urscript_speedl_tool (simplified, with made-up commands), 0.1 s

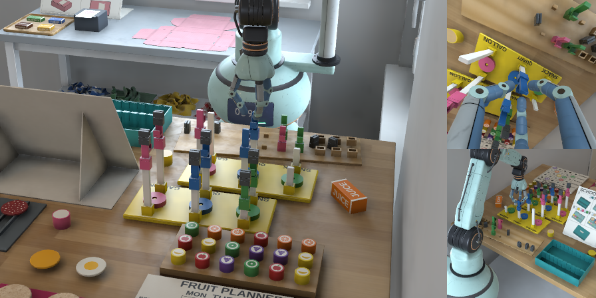R 82 689 1528, 1 100 -1, 96 -1 -27, 27, tips 0 -22 146, 19 10 146, -19 11 147. Base. Camera 862, 1 46 89, 100 -1 0

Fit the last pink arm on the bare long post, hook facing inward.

speedl(in_tool([0.039, 0.019, -0.114, 0.00, 0.00, -0.04]), a=5)
rq_move(205)
set_thumb([0.000, 0.000, 0.000])
set_index([0.000, 0.000, 0.000])
set_middle([0.000, 0.000, 0.000])
set_base([0.000, 0.000, 0.00])
